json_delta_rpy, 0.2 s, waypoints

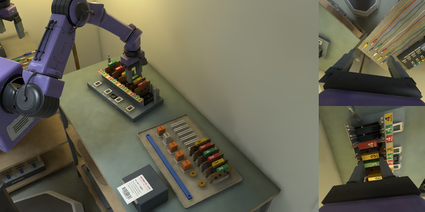R 555 -304 110, 0 -1 -100, -93 37 0, 43. L 444 217 265, 0 0 -100, 0 100 0, 94. Base. Camera -435 -858 1018, 66 29 -69, 40 -91 0

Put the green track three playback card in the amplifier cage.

{"right": {"position": {"x": -0.8, "y": -0.3, "z": 1.9}, "grip": 0.32}, "left": {"position": {"x": -0.8, "y": 0.0, "z": 0.7}, "rotation": {"roll": 0.0, "pitch": -0.1, "yaw": 0.0}}, "base": {"forward": 0.2, "left": 0.0, "turn_left": 0.0}}
